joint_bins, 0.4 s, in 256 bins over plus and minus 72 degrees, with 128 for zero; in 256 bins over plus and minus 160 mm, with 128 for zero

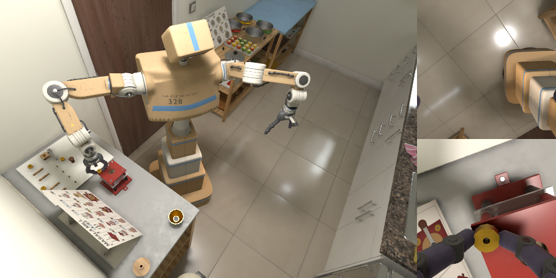R joints -16 103 -22 116 -50 -4 10, 210 -522 144, 0 0 -100, -24 97 0, 19, tips 0 -18 146, 0 18 146. L joints 126 -13 104 91 84 35 -76, 385 414 403, 0 0 -100, 0 -100 0, 126, tips 0 75 146, 0 -74 147. Torso joints 641. Base. Camera 955 -293 1305, -54 29 -79, 34 93 10

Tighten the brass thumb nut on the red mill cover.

135 124 126 127 122 127 216 9 128 128 128 128 128 128 128 128 128 128 128 128 128 255 128 128 128 128 128 128 128 128 128 128
